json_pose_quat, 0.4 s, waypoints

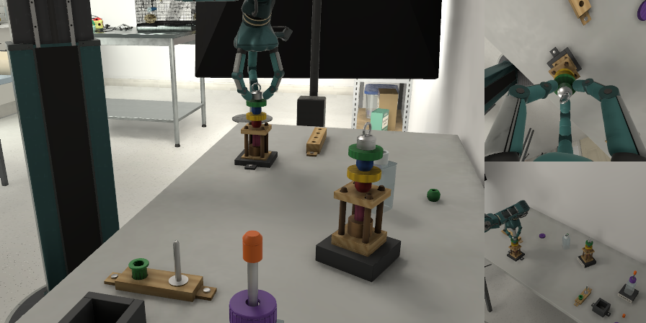R 403 345 162, 1 0 -100, 94 -34 1, 29, tips 0 -23 152, 20 11 152, -20 12 153. Base. Camera 1336 -190 372, -83 44 -33, 47 88 -1
{"arm": {"position": [0.403, 0.345, 0.162], "rotation": [0.001, 0.817, 0.577, 0.005], "gripper": 0.029, "thumb": [0.000, -0.023, 0.152], "index": [0.020, 0.011, 0.152], "middle": [-0.020, 0.012, 0.153]}, "base": [0.000, 0.000, 0.000]}

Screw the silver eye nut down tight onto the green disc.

{"arm": {"position": [0.402, 0.346, 0.163], "rotation": [-0.003, 0.624, 0.781, 0.002], "index": [0.019, 0.011, 0.152]}}
